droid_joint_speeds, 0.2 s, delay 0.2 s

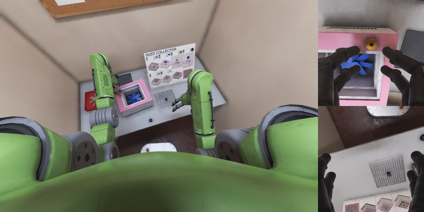R joints -5 -57 89 86 105 165 20, 347 -175 1032, 0 0 -100, 0 100 0, 126, tips 18 -74 147, 18 74 147, -18 74 147, -18 -74 147. L joints 11 1 62 43 131 133 -39, 543 284 964, -1 0 -100, 93 36 -1, 36, tips 19 26 147, 18 -26 146, -18 -26 146, -18 26 146. Torso joints 800. Base. Camera 93 -2 1623, 41 -2 -91, -5 -100 0

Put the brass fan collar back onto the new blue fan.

[0.00, 0.00, 0.00, 0.00, 0.00, 0.00, 0.00, 0.00, 0.000, 0.000, 0.000, 0.000, 0.000, 0.000, 0.000, 0.000, 0.000, 0.000, 0.000, 0.000, 0.00, 0.03, -0.14, 0.02, 0.10, -0.15, 0.10, 0.72, 0.000, 0.000, 0.000, 0.000, 0.000, 0.000, 0.000, 0.000, 0.000, 0.000, 0.000, 0.000, 0.000, 0.000, 0.000, 0.00]
